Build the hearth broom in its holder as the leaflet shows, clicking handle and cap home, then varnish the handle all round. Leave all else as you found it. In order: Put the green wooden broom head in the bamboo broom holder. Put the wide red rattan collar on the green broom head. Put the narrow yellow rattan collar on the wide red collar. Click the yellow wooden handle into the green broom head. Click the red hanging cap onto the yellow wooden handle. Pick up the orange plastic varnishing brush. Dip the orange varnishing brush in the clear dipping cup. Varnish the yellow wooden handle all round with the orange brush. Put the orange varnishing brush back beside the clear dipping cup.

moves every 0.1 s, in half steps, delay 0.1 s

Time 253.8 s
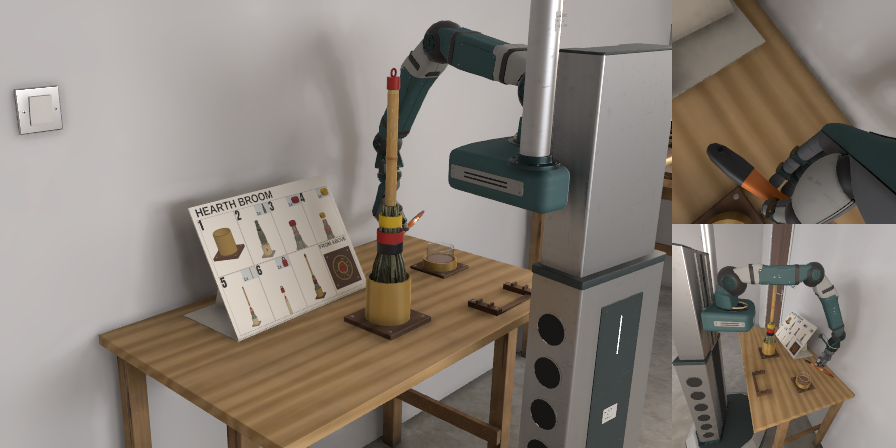C517 R544658738554572456440570539012t515531624i521558625m504558624e564534704

R505532509500508500500
R500520502
R500506500
hold
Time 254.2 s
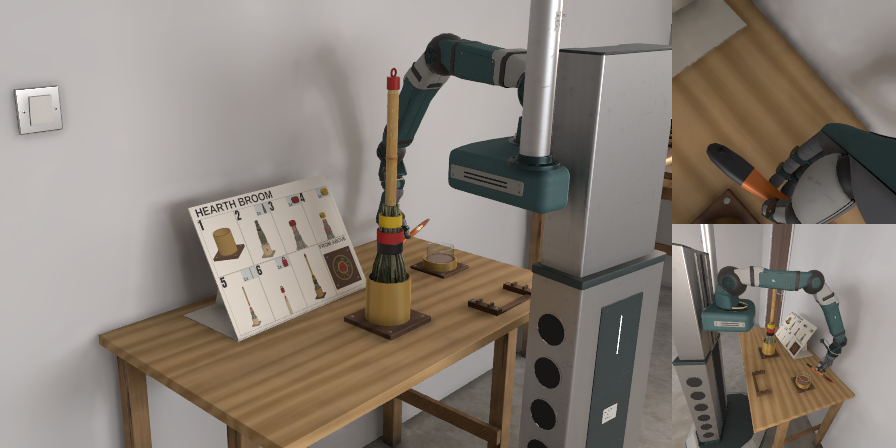C517 R545664740552571453442570542012t515531624i521558625m504558624e564539705

R500500500
R500500500502502502500
R500500500509504505500
R502500500517508510500
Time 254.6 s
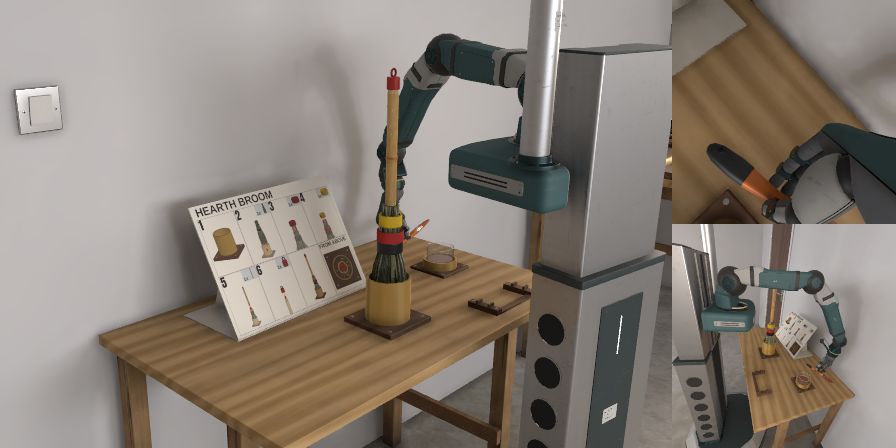C517 R544664740551572453442569544012t515531624i521558625m504558624e564537705

R502500500528512515500
R504502498534516518500
R503502496537516522500
R505504495537516524500
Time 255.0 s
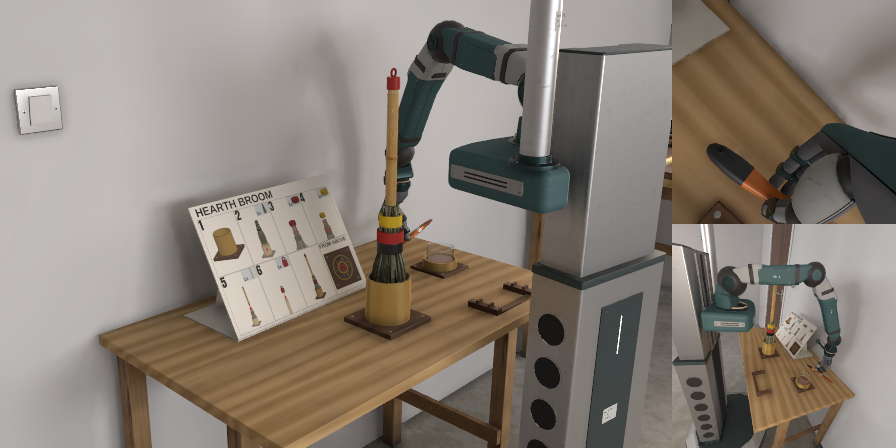C517 R544665740539585465440552561012t515531624i521558625m504558624e566528704

R506504497537516524500
R506504497537516526500
R504504498535514526500t502517495
R504506498533514524500
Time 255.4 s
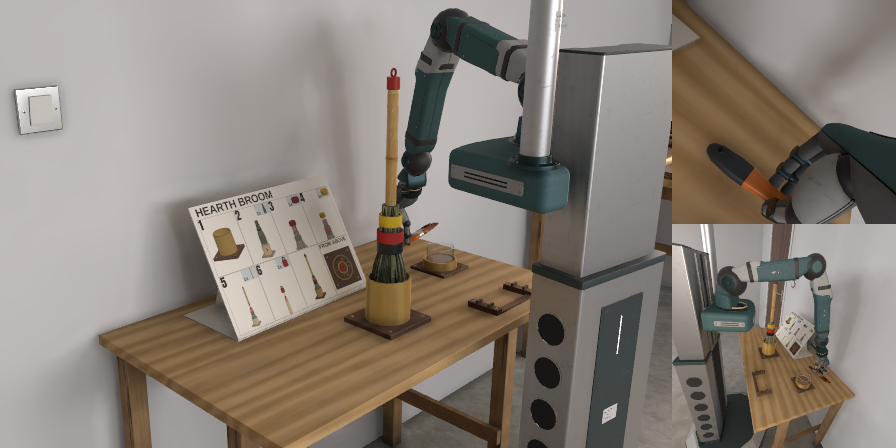C517 R545666740523596483441527576012t515531624i521558625m504558624e567524703

R504514498527512521500
R504522498522508517500
R502526498513504510500
R500528498
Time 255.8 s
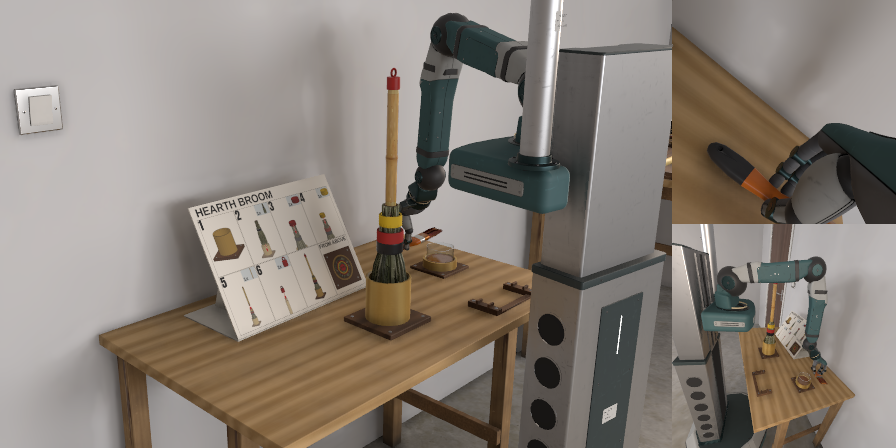C517 R545669740506600503446501584012t515531624i521558625m504558624e567530705

R500524500
R500522500
R500518502
R502518500
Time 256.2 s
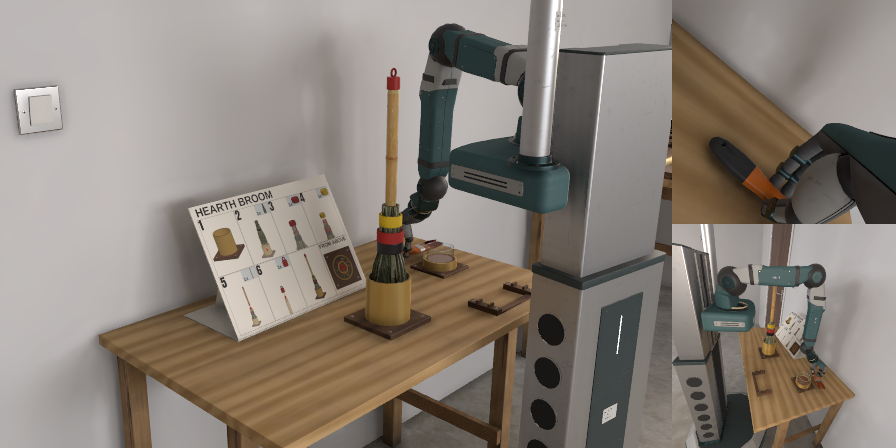C517 R545674740505600504446500584012t515531624i521557625m504558624e566535705

R502510502
R502504502
hold
hold
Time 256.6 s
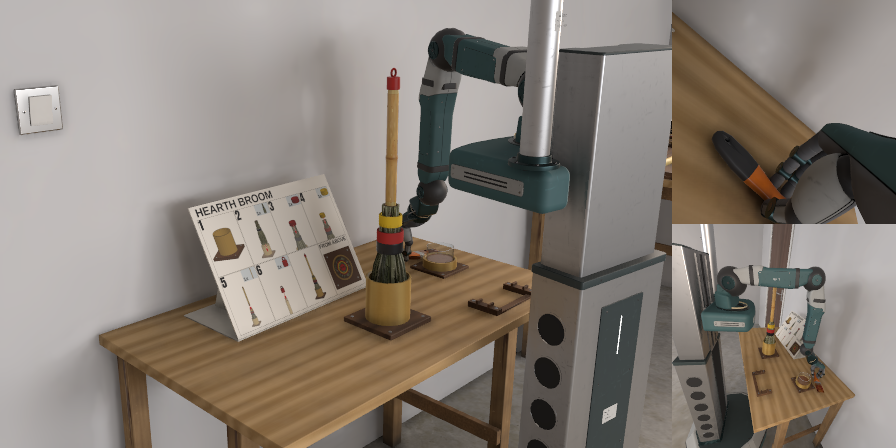C517 R545676740505600504446500584012t516531624i521557625m504558624e566536706

Rt501509498i500495499m500497499
Rt501500500i500499500m500499500
Rt500498500i500502500m500502500
Rt500496500i500504500m500504500
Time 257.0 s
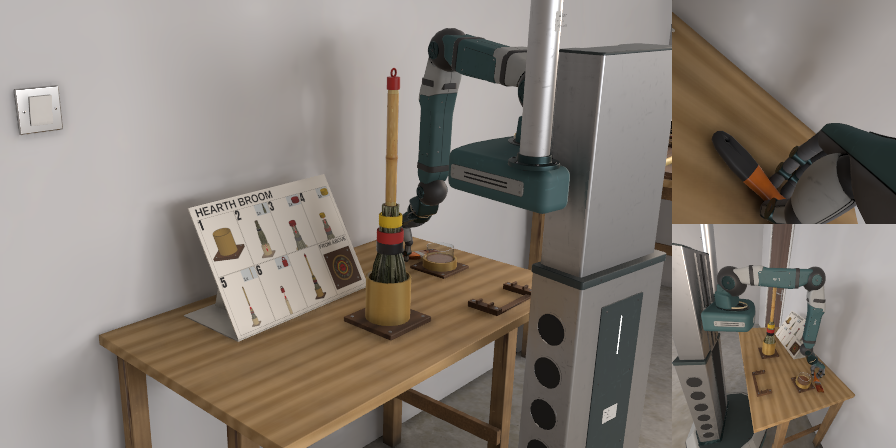C517 R545676740505600504446500584014t516529625i522558626m504558625e566536706

Rt500491500i500513500m500510500
Rt500483499i500521499m500519500
Rt499484499i500520499
Rt499493500i499512500m500510501
